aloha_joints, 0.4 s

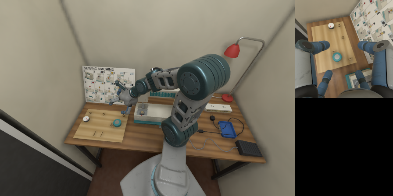R joints 39 -48 -10 146 -19 8 109, 524 57 959, 50 40 -77, 10 -91 -41, 100, tips 0 -60 157, 59 0 157, 0 59 157, -59 0 157. Torso joints 561. Base. Head -26 47. Camera 11 128 1532, 61 -30 -74, -44 -90 0
[0.682, -0.831, -0.179, 2.547, -0.336, 0.143, 1.895, 0.62, 0.000, -0.060, 0.157, 0.059, 0.000, 0.157, 0.000, 0.059, 0.157, -0.059, 0.000, 0.157, 0.561, 0.000, 0.000, 0.000, -0.455, 0.826]

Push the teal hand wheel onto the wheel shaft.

[0.915, -1.288, 0.454, 2.477, -0.307, -0.647, 1.956, 0.63, 0.000, -0.059, 0.157, 0.059, 0.000, 0.157, 0.000, 0.059, 0.157, -0.059, 0.000, 0.157, 0.560, 0.000, 0.000, 0.000, -0.455, 0.826]
